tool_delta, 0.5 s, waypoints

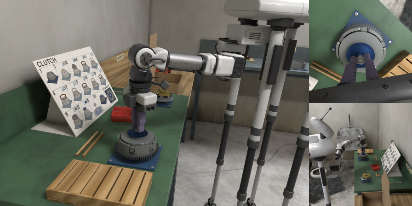R -33 354 734, -1 100 1, 63 2 -78, 18. Base. Camera 424, 2 35 94, 100 -6 0

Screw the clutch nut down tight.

R500500500500500500511 B500500500
